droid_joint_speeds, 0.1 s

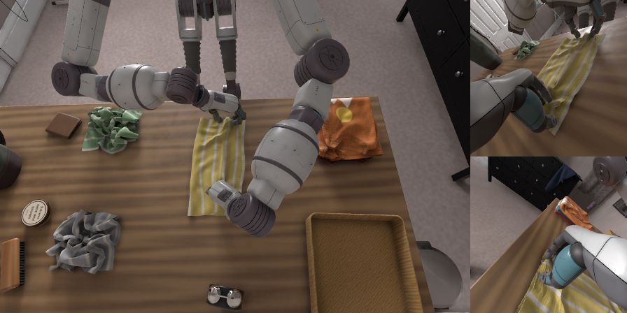R joints 70 29 -68 120 63 -69 -15, 474 114 814, 0 0 -100, -4 100 0, 35, tips 21 30 153, 29 84 155, 6 85 154. L joints 93 26 -72 59 105 -91 -99, 787 123 801, -1 1 -100, 61 79 0, 36, tips 21 -29 153, 30 -86 154, 6 -86 154. Torso joints 445. Base. Camera 1000 196 1641, -41 -6 -91, -1 100 -6

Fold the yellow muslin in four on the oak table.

[0.02, 0.00, 0.02, 0.02, 0.02, -0.03, 0.02, 0.59, 0.000, -0.028, 0.000, 0.000, 0.026, 0.000, 0.000, 0.025, 0.000, 0.00, -0.01, 0.00, -0.02, 0.00, -0.01, -0.02, 0.59, 0.000, 0.000, 0.000, 0.000, -0.011, -0.001, 0.000, 0.000, 0.000, 0.000, 0.000, 0.000, 0.00]
